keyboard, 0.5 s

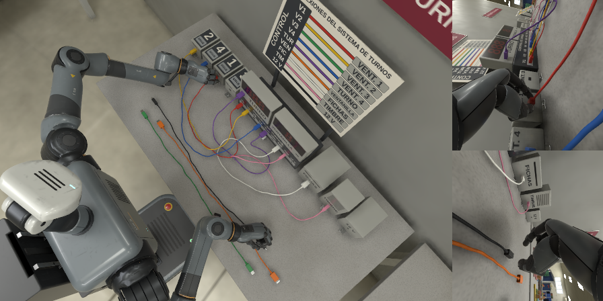R 136 1110 0, 44 71 -55, 88 -22 42, 18, tips 17 23 123, 26 70 125, 6 44 75, -13 40 67. L -55 1117 687, 59 71 39, -74 29 60, 0, tips 14 -36 122, 25 -58 124, 6 -45 63, -14 -43 56. Base. Camera 1982, 0 95 30, 100 0 0

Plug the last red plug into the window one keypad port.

L> d6 f2 w5 q2
